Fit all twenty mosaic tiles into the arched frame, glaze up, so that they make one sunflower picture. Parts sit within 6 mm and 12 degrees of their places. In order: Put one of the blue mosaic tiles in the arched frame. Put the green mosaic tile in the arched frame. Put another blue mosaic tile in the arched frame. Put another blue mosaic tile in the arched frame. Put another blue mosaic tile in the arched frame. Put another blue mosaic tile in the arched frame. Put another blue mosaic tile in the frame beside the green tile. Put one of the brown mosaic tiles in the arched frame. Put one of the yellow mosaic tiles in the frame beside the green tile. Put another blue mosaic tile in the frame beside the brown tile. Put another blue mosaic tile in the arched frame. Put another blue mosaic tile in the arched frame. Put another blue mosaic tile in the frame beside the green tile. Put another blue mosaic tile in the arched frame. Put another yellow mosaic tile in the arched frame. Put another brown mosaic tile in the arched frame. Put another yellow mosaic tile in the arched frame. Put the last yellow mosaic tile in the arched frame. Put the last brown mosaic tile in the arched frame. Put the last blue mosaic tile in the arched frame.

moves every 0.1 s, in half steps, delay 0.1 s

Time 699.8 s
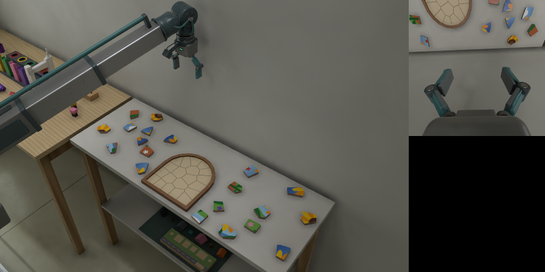C541 R477697563500600500422500563096e458647549

hold
B500497500
B500488500
B500475500
B500462500
B500452501
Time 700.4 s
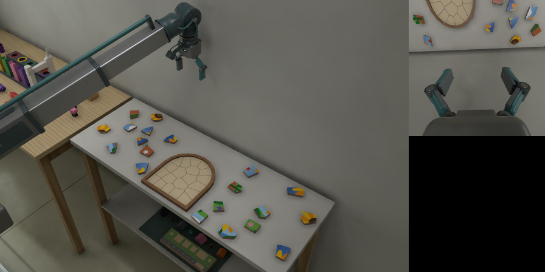C541 R482697559500600500422500563096e461647546

B500444501
B500437501
B500433501
B500432501
B500434500
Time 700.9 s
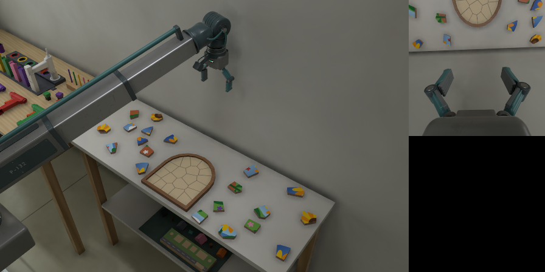C541 R507697539500600500422500563096e484647528

B500438500
B500444501
B500452501
B500463500
B500474500
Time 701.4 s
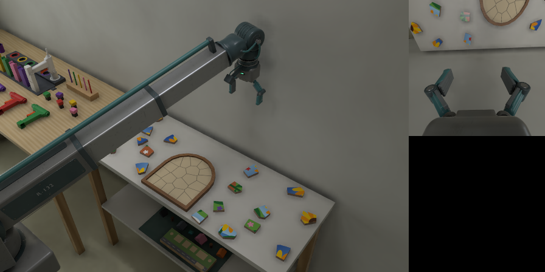C541 R530697521500600500422500563096e508647509

B500487500
hold
hold
hold
hold
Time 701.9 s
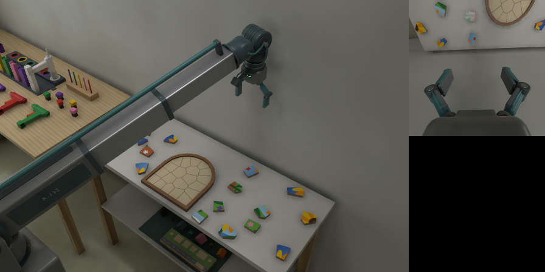C541 R533697519500600500422500562096e513647505

hold
hold
R502514499500500500487
R503532498500502500474
R505560497500504500500
R507584496500506500463
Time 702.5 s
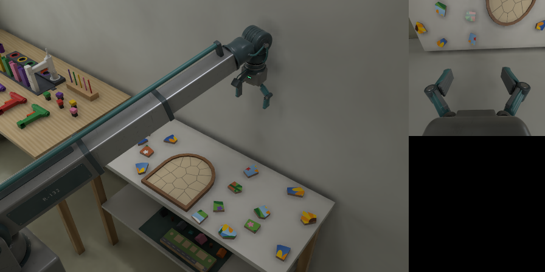C541 R533699518500600500422500563095e514648505

R509610492500508500500
R511630491500510500481
R513642490500512500500
R513646490500514500500
R513648490500516500500
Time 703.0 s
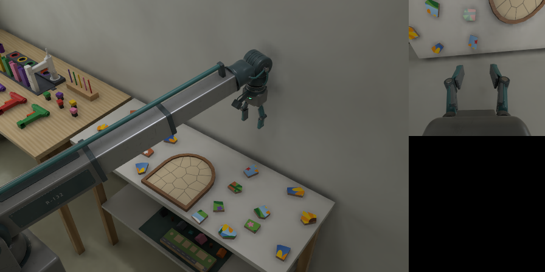C541 R535720517500600500426500567055e515668503

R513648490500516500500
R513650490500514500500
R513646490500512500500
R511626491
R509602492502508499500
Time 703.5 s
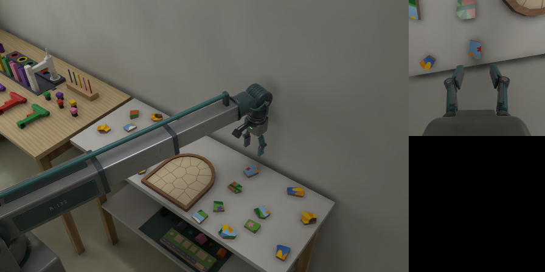C541 R538751515499600500433500574055e517695501

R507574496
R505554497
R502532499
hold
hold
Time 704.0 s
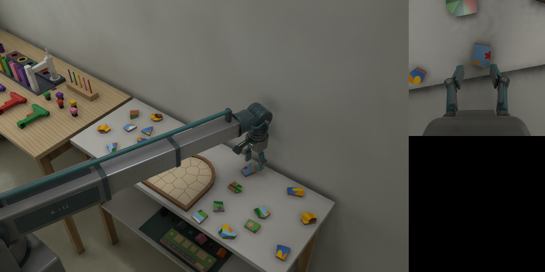C541 R539767514500600500436500577055e518709500

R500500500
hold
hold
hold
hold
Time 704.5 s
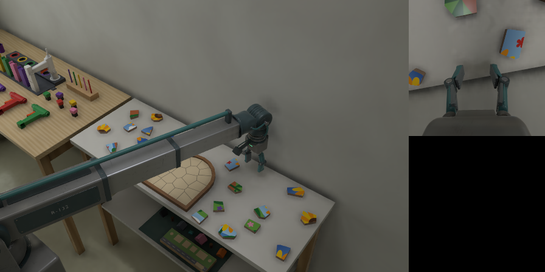C541 R539767514500600500436500577055e518709500

R497494502500512500503
R492488502500526500507
R484484505498548501500
R478484506498568501510
R470488511500588500500
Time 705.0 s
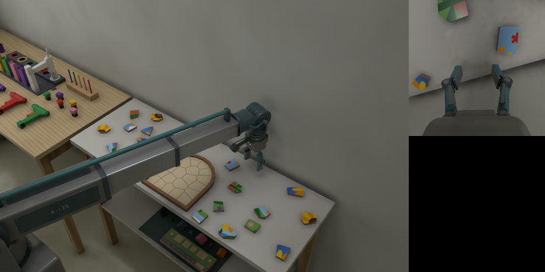C541 R538766514500600500449500586064e517708500

R464492515499604498500
R455496518500612500500
R450498518500616500500
R447500520500618500500
R447500520500618500500
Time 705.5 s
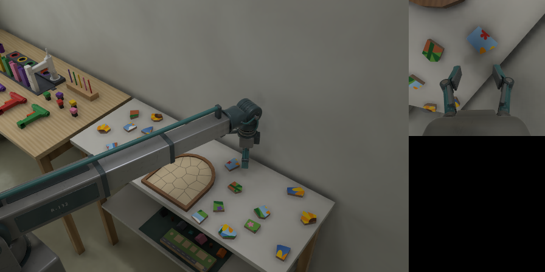C541 R530764517500600500520500598066e510706503

R450502518500620500500
R457504514500616500500
R465508512500604500500
R471514510500588500500
R479518508500566500500
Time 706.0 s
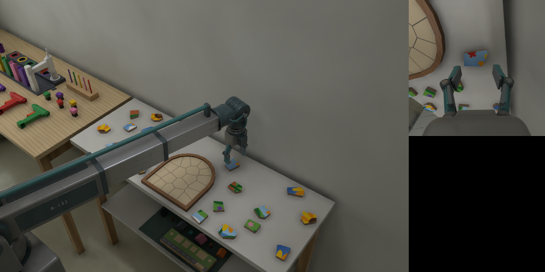C541 R521765521500600500584500555066e501707506

R487518506500544500500
R493512504500524500500
hold
R500502500
hold
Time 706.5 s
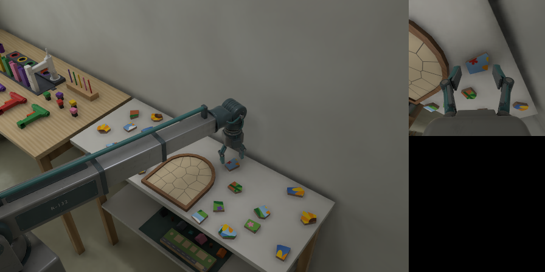C541 R518768522500600499595500531066e499709507

hold
R500514500
R500528500
R500536500
R500532500
R500522500
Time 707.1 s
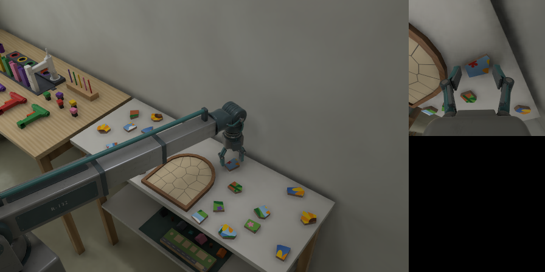C541 R518772522500600500595500531066e499712507

hold
hold
hold
R500500500500502500484
hold
hold
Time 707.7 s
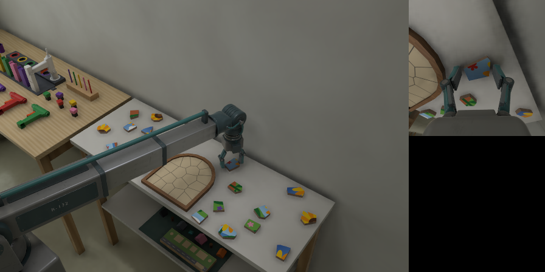C541 R518774522500600500595500531066e499715507

hold
hold
hold
R500496500
R500486500500500500495
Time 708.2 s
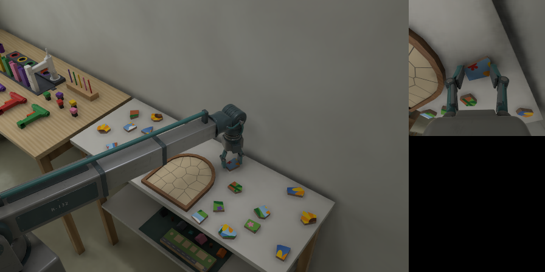C541 R518774522500600500595500531054e499715507

R500474500
R499460498
R499460498
hold
hold
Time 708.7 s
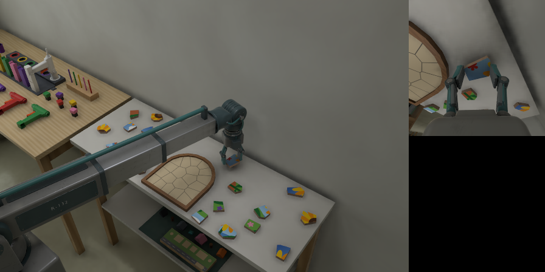C541 R518768522500600500595500531053e499710507

hold
hold
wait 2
R495492496500488500500
R487486489500474500500
R475482478500452500500
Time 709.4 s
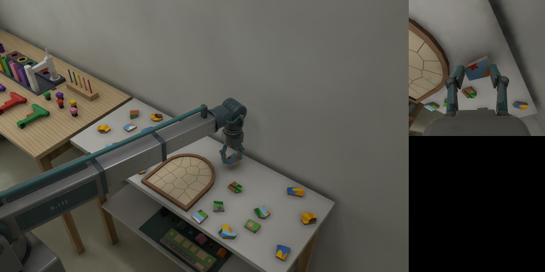C541 R518767522500600499594500533053e499709507

R463482466500434500500
R450486453500412500500
R440490443500398500500
R431494437500388500500
R427498434500384500500
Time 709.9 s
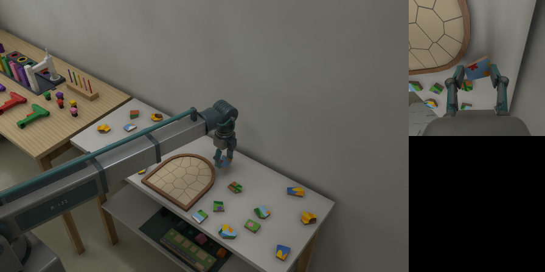C541 R509764514500600500564500577053e491706500

R426500432500384500500
R426500432498384501500
R429502433498384501500
R434504437498384501500
R443510448500396500500
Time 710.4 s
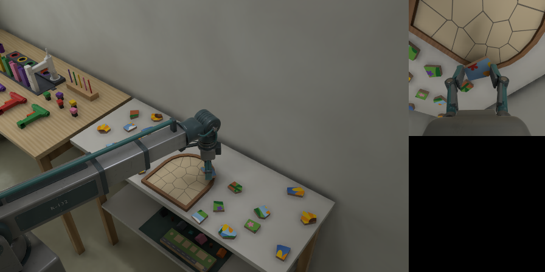C541 R494764500500600500488500599053e475706487

R454514458500412500500
R466518471500436500500
R479520480500456500500
R488514488500476500500
hold
